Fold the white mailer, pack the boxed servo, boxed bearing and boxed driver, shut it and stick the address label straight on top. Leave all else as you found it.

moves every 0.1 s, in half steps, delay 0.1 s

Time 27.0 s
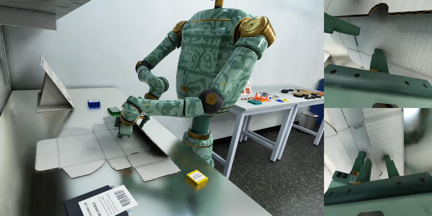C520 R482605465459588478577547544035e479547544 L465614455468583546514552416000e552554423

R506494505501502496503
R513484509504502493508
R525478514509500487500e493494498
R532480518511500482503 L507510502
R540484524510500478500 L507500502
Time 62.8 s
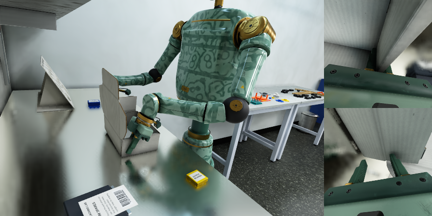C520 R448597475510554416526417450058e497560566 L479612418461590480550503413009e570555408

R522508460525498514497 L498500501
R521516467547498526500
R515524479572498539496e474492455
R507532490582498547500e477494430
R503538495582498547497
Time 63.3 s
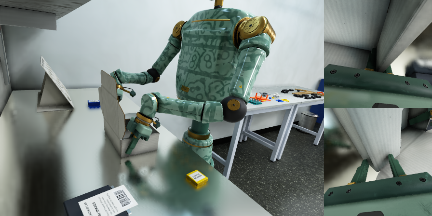C520 R452601468496583444542451424050e494559560 L479612417462590478550499413009e569555409

R497540503563500536500 L499498502500500500500
R493540510543500525490
R491540517527500515500
R491534517517500508486
R491526519510500505500
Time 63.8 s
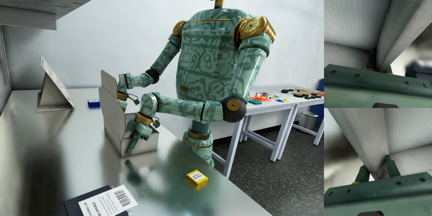C520 R450609469473595483549498413027e493558545 L479612418462590478550500413009e568555409

R494522516504500501490
R492520517504500499490
R494520516506500500490
R494516516506500500490
R494512516506500500490
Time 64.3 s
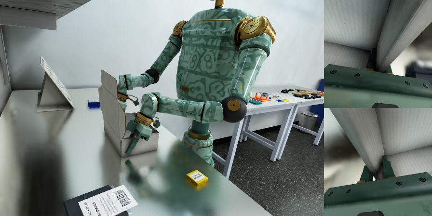C520 R450610470472595483550498413021e493558546 L479612418462590478550500414009e569555409

R494508514
R496504514
hold
hold
R496504509507500502490
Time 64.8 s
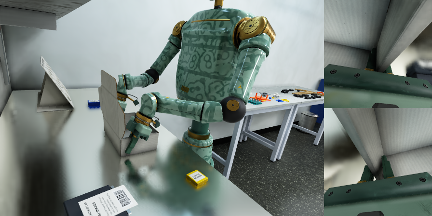C520 R450610471473595483549498413020e493558546 L479612418462590478550500413009e568555409

hold
R496504509507500502491
R498504509507500502491
R498504509507500502491
R498504507507500502492
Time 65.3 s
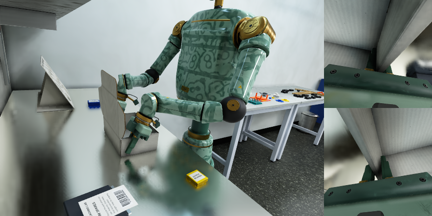C520 R450610471473595483549499413015e493558546 L479612418462590478550500413009e568555409

R498506507507500502493
R499502504504500501493
R500498506504500501494
R499496504504500499495
R499496502502500499500
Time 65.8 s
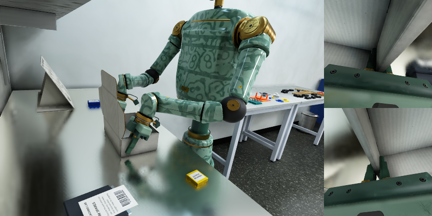C520 R449609472472595485549501413009e493558546 L479612418462590478550500413009e568555409

hold
hold
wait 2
R496508499496498509509 L498500499498500499509
R491518496493498519500 L495502497495500497500
R492526500497500520500 L498504499494500495500
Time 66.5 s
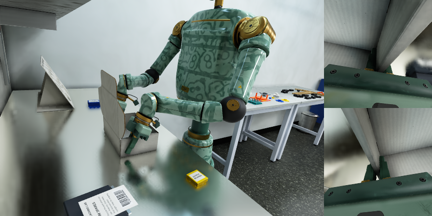C520 R448610471466593483550503413010e493558547 L478612418463590477550499413010e568555409

R493534504503500512500 L499508496493500496500
R494536508509500508509 L501516496490500495500
R495538510512502507500 L502524493490498493509
R496534507509502504509 L502532493
R496534507 L503532495493498496509
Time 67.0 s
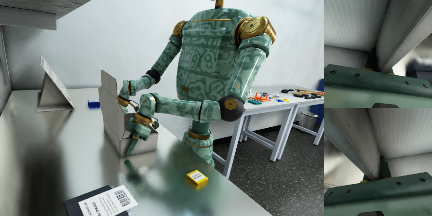C520 R448615471460590485550508414013e494559547 L478613417464590474549495413013e566555410

R494530508506500500509 L503532495
hold
R493524506
hold
hold
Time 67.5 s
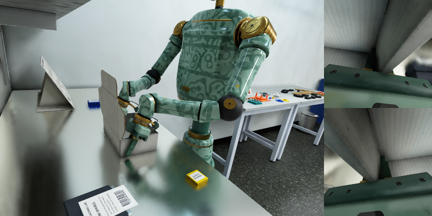C520 R448615471461591487550509414013e494559545 L479613417465590474549494413013e566555411

R495510504499502502515 L499512498498498501515
R497492503496502501500e496500516 L500494500501498502500
R512460507494500502500 L509466508499498504500
R527428515 L523436516
R541402526498500501500 L542410523e529498485
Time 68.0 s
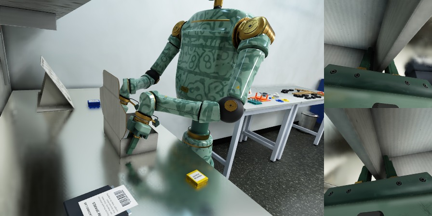C520 R449610472462591485550507413028e494559548 L480609418465590475550495413028e567555410

R532394539 L556404515500498500500
R498412563501502498500 L572418491505496494500
R461436588503502495511 L590438465507494490522
R435464607504502493500 L604464449511494486500
R424482616504504493512 L614480440512492484530
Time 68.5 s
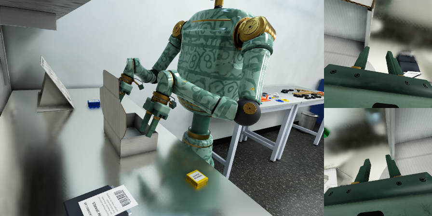C520 R449589487463592485549505413039e496560557 L498589417469592477552497415050e579555404

R422494617504504493500 L617492437512492484500
R418498618502504493511 L617500437512492484513
R420500617502504493500 L614514440513492486500
R418500618502504493511 L610530441511492486500
R420500617502502493500 L601552445511494486500
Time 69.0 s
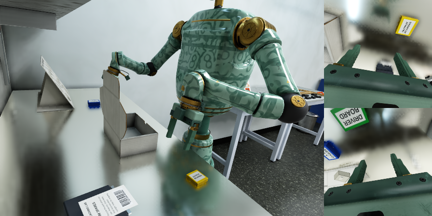C520 R428588518470595488546504411073e489551577 L527589401481597486557499418086e605544392

R418500618502504493509 L588570451509494489500
R419508615502504493500 L563576465506496492500
R421522609502504493500 L539566478503498495500
R425546605503504495500 L520542490
R435566592503504495500
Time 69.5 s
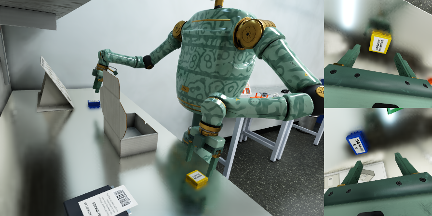C520 R407591547476597490544501410082e484542587 L544606392489599491560500420086e621536390

R453578568
R472572539 L500500500
R490546515502500501500
R499516502
hold
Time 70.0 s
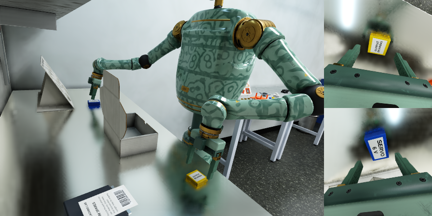C520 R399606560479597491543501410082e480541581 L545607392489599491560500420086e621536391

hold
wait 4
R500500500
hold
hold
R508510500
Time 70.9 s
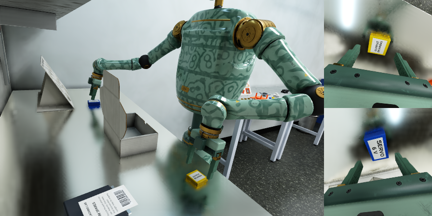C520 R399606559478597491543502410082e480541581 L545607392489599491560500420086e621536391

R517520501
R517532501
R511534501
R504534501
R502528501500498500462
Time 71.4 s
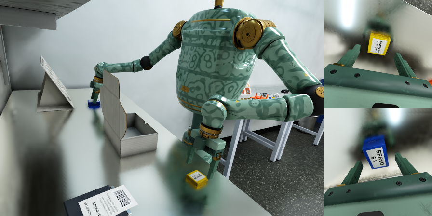C520 R402613559478597491543502410082e482543581 L545607392489599491560500420086e621536391

R501516502
hold
hold
hold
R500500500501500502493
R500500500501500502504
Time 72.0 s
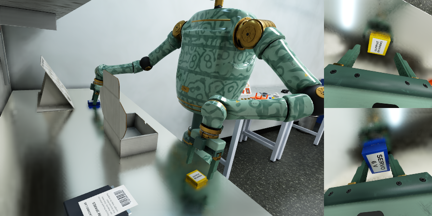C520 R402616560479597491544502410049e481544580 L545607392489599491560500420086e621536391

hold
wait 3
L500516500
L500532500502498499500
L501540502
L500536500502500499462
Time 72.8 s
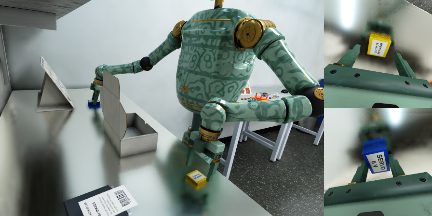C520 R402616560478597491544502410049e482544580 L545610392489599492561500421086e621538392

L500522500
hold
L501500502
hold
hold
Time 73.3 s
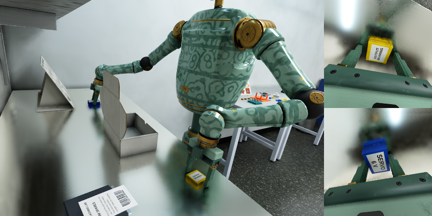C520 R402616560478597491544502410049e482544580 L544615392489599493561501421062e620540393

hold
hold
L500500500500500500493
L500500500500500500504
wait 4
R502466499 L500468500
R507428494500500500500 L499436502499500502500
R519398478 L491410511497502505500
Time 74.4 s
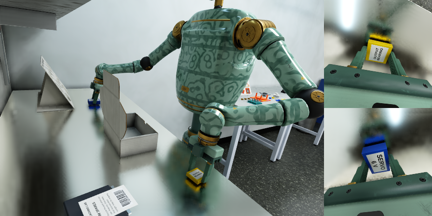C520 R402612559478597492544502410049e482544581 L544611392489599492561501421053e620539393

R535390456 L482402524494504508500
R549404432499498498500 L466408541493506510500
R562426413 L452424556493508510500
R572460398499498496500e506518486 L439452570495512510500
R578486390e507528469 L433474578496514509500
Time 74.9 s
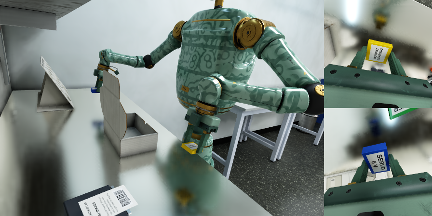C520 R413589544477597492544503410049e484541589 L536589401481597487557500418053e618535388

R582500382499498498500e508534458 L437490575498512507500
R582500380e506532450 L448496563499510504500
R582500380498496499500e505534440 L470500538
R581500385e506532434
R584500382e509532424
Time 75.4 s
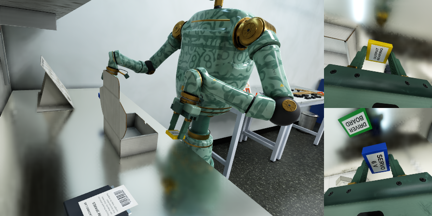C520 R436589511479597491546502411049e487551574 L524588416476596488550501413053e602548395

R581500385500498500500 L502498499
R579500385
R579502385499498498500
R579502385
R582502382498498501500
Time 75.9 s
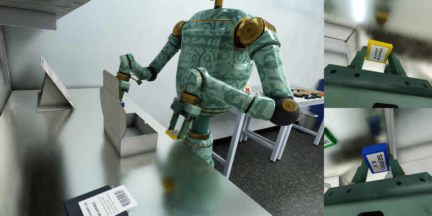C520 R454589484479597491547502412049e489556556 L524588416476596488550501413053e602548395

R581500385498498501500
R581500385
R579500385498498501500
R579502385498496501500
R569500401
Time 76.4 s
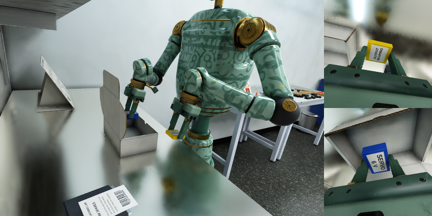C520 R476590453479597490549502413049e498557530 L524588416476596488550501413053e602548395

R554500422
R533500455
hold
hold
hold
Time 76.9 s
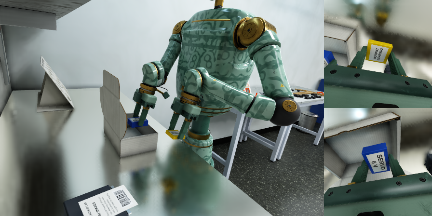C520 R485590440478597489550502413049e503553515 L524588416476596488550502413053e602548395

hold
hold
hold
hold
hold
R478512488
